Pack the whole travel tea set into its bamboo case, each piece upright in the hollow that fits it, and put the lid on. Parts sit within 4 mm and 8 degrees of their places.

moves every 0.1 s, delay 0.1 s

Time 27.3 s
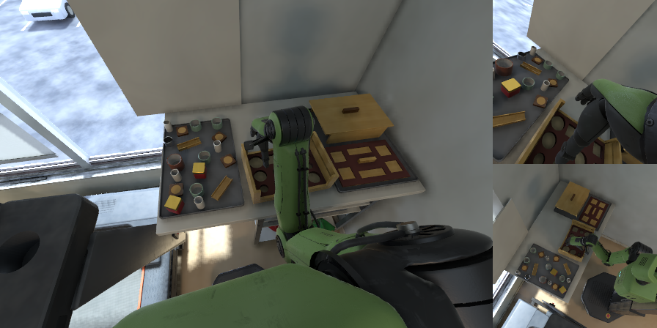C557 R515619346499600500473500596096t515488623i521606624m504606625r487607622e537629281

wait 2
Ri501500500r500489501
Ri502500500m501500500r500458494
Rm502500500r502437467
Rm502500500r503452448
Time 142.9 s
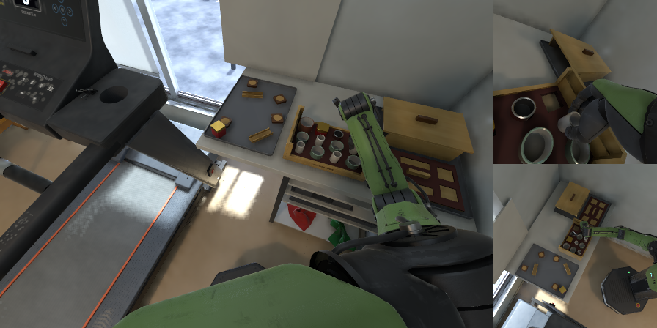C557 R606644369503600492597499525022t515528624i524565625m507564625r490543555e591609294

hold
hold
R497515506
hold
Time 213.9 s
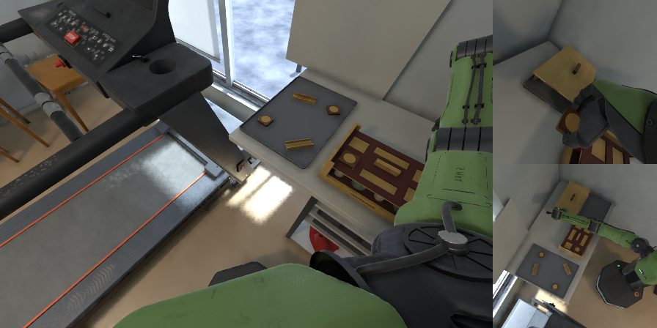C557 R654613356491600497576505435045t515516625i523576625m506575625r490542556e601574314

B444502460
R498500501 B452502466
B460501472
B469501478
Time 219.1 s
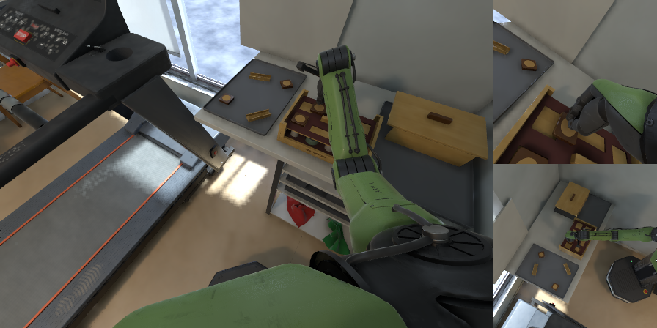C557 R570620400500600500554500584000t515541623i523552625m506552625r490540562e569604313

Rt500473500i501530500m500524500r500500503
Ri499519499m500518499
Ri499508499r500500501
Rt500497500
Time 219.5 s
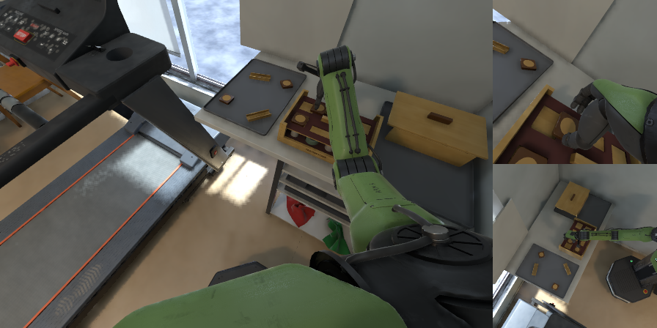C557 R570620400501600500554500584053t515513624i524582626m507581625r490540566e569604313

hold
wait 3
R501503500
R502507499
R502509499
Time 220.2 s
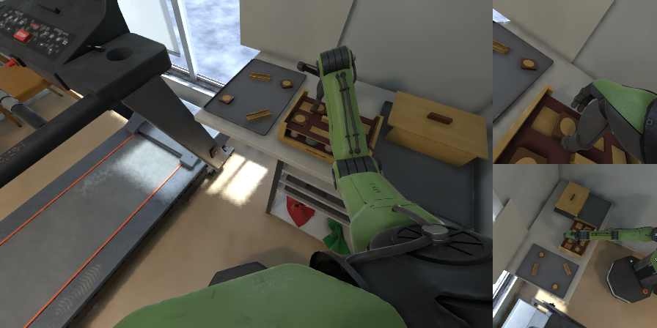C557 R570621400501600500554500584057t515511624i524583626m507583625r490540566e569604313

R501510499500499500500t500505500i500496500m500496500
R500509500t500506500i500495500m500495500
R499509500i500495500m500495500
R499506500t500504500i500495500m500495500
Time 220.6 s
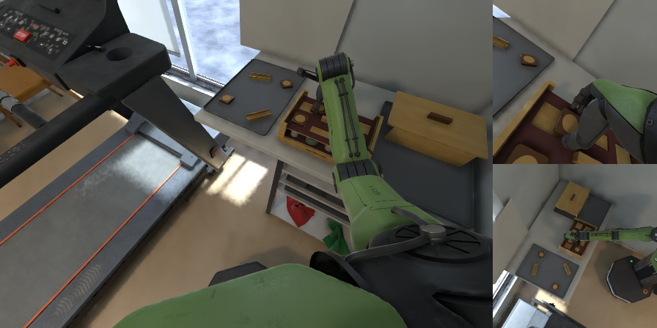C557 R571625399501600500554499584050t515515624i524579626m507580625r490540566e569606311

Rt500499500i500499500m500499500
R500501500t500505499i499497499m500497499
R500501500t501512498i499495499m500495498r500500497
Rt501516498i499494499m499494498
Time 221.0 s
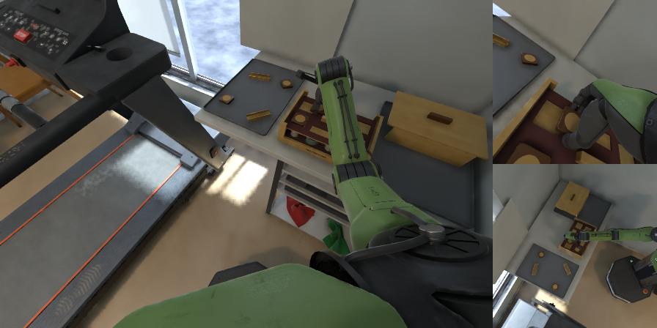C557 R571626399501600500553499585047t515515624i524577625m507577625r490540566e569606311

Rr500500497
Ri500493499m500493499r500500497
hold
Rr500500497
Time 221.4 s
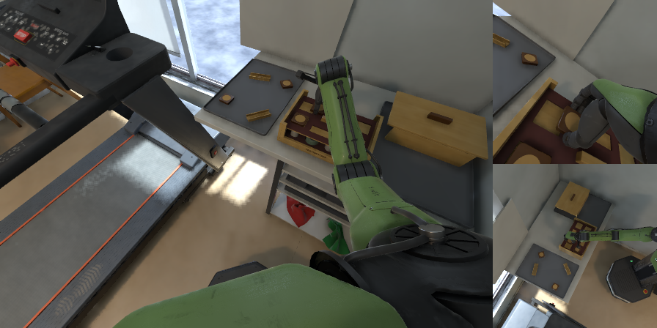C557 R571626399501600500553500584045t515517624i524577625m506577625r490540562e569606311

R501501500
Rr500501497
hold
hold
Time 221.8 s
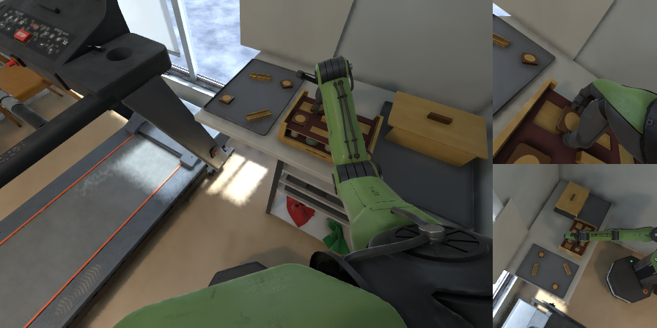C557 R571626399501600500554499584045t515516624i524577625m507577625r490541558e570606311

R500492500500500500500r500501499
R500482500
R500475501
R500475500500500500500r499501499
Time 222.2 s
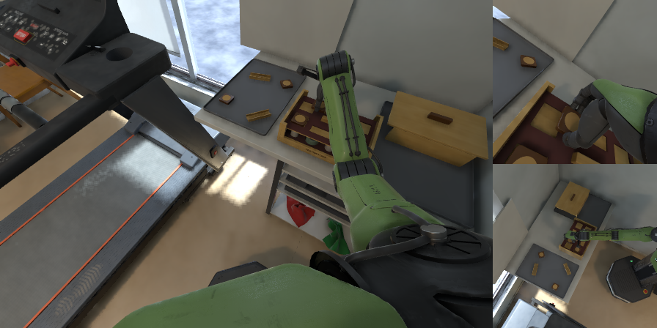C557 R571623399501600500554499584045t515516624i524577625m507577625r490542557e569605312

R500483500
hold
R500499500500500500500
hold
B500500501
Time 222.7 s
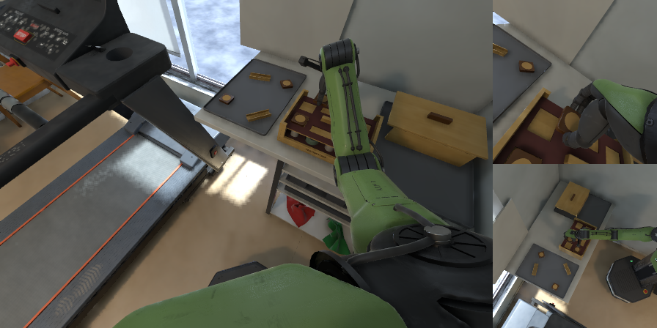C557 R571616399502600500554499584045t515516624i524577625m507577625r489543556e569602314

B500500510
B500500523
B500500532
R498500500 B500500527
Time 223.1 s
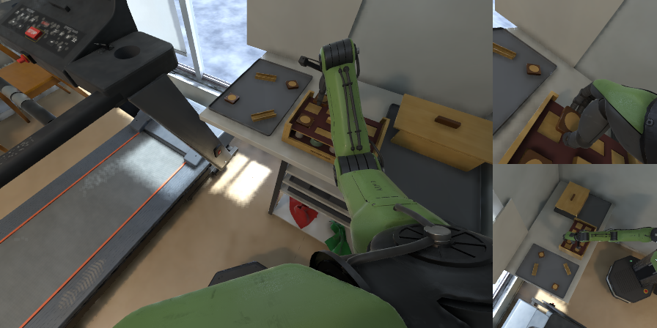C557 R571616400501600500554499584045t515516624i524577625m507577625r489543556e570602313

hold
R501500499
hold
hold
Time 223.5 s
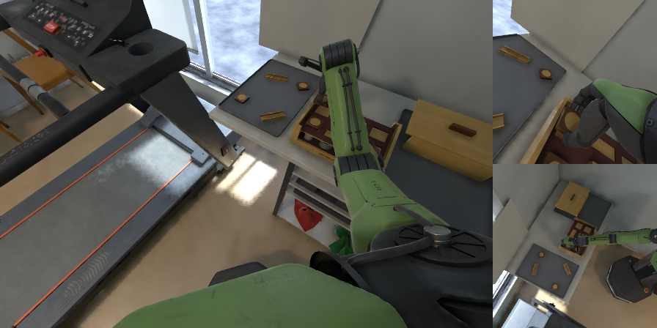C557 R571616399502600500554499584045t515516624i524577625m507577625r489543556e569603314

hold
hold
hold
R504497499500501500500
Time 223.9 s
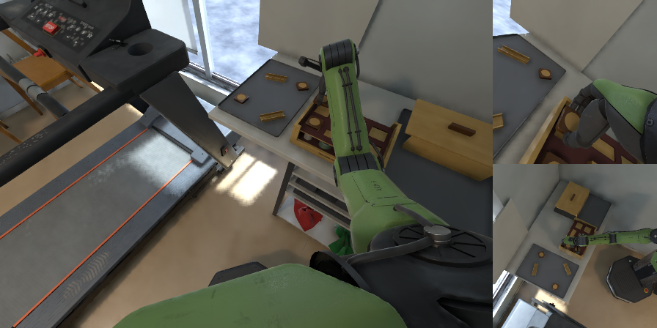C557 R571616399502600500554499584045t515516624i524577625m507577625r489543556e569603314

R507497499501502500500
R509506498500503500500
R508517498499503500500
R506522499
